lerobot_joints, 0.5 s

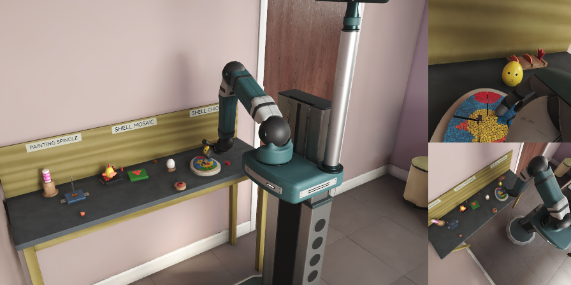R joints 96 57 117 -43 48, 41 -544 38, 41 -37 -83, -67 -74 0, 31, tips 16 15 124, 15 78 125, 7 45 64. Torso joints 719. Base. Camera 900 924 924, -48 -77 -42, -85 53 0
{"j1.pos": 95.7, "j2.pos": 57.4, "j3.pos": 117.1, "j4.pos": -42.6, "j5.pos": 47.7, "grip.pos": 33, "thumb_x.pos": 15.8, "thumb_y.pos": 15.3, "thumb_z.pos": 124.2, "index_x.pos": 15.5, "index_y.pos": 78.3, "index_z.pos": 125.4, "middle_x.pos": 6.6, "middle_y.pos": 45.0, "middle_z.pos": 64.2, "t1.pos": 718.8, "forward.pos": 0.0, "left.pos": 0.0, "turn_left.pos": 0.0}

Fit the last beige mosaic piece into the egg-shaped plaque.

{"j1.pos": 95.9, "j2.pos": 53.9, "j3.pos": 119.8, "j4.pos": -41.7, "j5.pos": 47.6, "grip.pos": 51, "thumb_x.pos": 15.5, "thumb_y.pos": 3.1, "thumb_z.pos": 124.2, "index_x.pos": 15.4, "index_y.pos": 89.8, "index_z.pos": 125.5, "middle_x.pos": 6.6, "middle_y.pos": 44.0, "middle_z.pos": 71.2, "t1.pos": 718.8, "forward.pos": 0.1, "left.pos": 0.0, "turn_left.pos": 0.0}
